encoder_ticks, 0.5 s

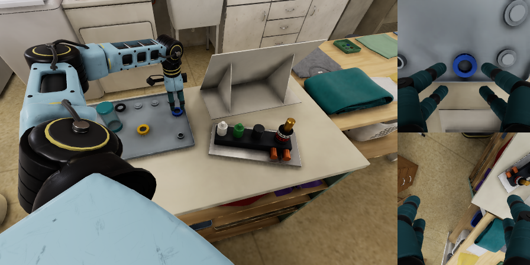R joints 138 7 -139 35 -33 110 107, 542 -178 488, 0 0 -100, 0 100 0, 112, tips 19 -66 131, 19 66 131, -19 66 131, -19 -66 131. L joints 56 81 -69 82 -93 77 60, 431 526 68, -1 -1 -100, 51 86 -1, 45, tips 19 31 131, 19 -31 131, -19 -31 131, -19 31 131. Torso joints 783. Base. Head 46 52. Camera 107 57 596, 42 44 -79, 72 -69 0
3617,2123,472,2444,1675,3305,3271,112,19,-66,131,19,66,131,-19,66,131,-19,-66,131,2683,2969,1266,2986,990,2925,2730,45,19,31,131,19,-31,131,-19,-31,131,-19,31,131,783,0,0,2048,2573,2639

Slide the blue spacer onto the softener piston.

3617,2122,472,2443,1675,3306,3271,112,19,-66,131,19,66,131,-19,66,131,-19,-66,131,2678,2964,1263,2978,981,2912,2734,45,19,31,131,19,-30,131,-19,-30,131,-19,30,131,783,0,0,2048,2572,2639
